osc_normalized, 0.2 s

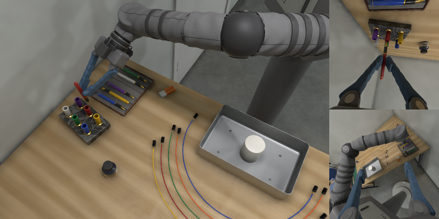R 347 -69 438, 46 58 -67, 46 -80 -38, 124. L 781 91 146, 71 38 -58, -49 87 -3, 10. Camera 666 651 836, -12 -53 -84, -97 23 0

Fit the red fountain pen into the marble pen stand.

[0.000, 0.000, 0.000, 0.000, 0.000, 0.000, -1.00, 0.008, 0.004, -0.010, 0.020, 0.004, -0.007, 0.87]
